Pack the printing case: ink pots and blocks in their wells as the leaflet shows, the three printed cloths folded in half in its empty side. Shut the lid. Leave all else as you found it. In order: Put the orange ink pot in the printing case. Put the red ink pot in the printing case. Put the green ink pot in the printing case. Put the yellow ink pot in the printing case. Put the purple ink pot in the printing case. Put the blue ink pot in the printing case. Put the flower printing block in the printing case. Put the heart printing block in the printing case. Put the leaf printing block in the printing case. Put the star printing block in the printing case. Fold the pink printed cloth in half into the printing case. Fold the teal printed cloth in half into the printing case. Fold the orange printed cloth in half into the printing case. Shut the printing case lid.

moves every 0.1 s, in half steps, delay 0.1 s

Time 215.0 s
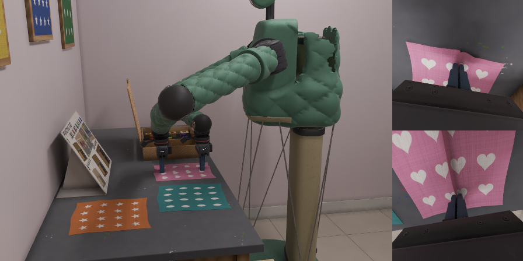C514 R505656689500600500484500599002e467587807 L459656683500600500485500599002e485554569

R501468504 L503468505
R501460506 L503460505
R501454506 L501454504
R499452506 L499452504
R499452506e487472504 L499452506
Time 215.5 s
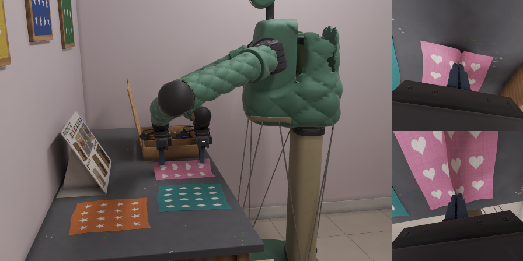C514 R504646690500600500484500599002e466583808 L459646684500600500485499599002e485550568

R499454506 L499452506
R499452506 L499452504
R501452508 L501452504e496478501
R499452506 L501450506e493474503
R499452506 L501450506
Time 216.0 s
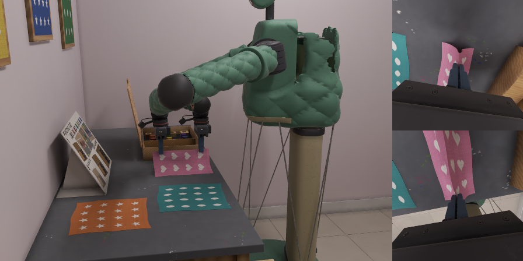C514 R503634691500600500484500599002e463576809 L458633685500600500484500599002e485545567

R501452506 L499452506
R501452506 L501454506
R499452506 L501452504
R499458506 L499458504
R501466504 L501466504
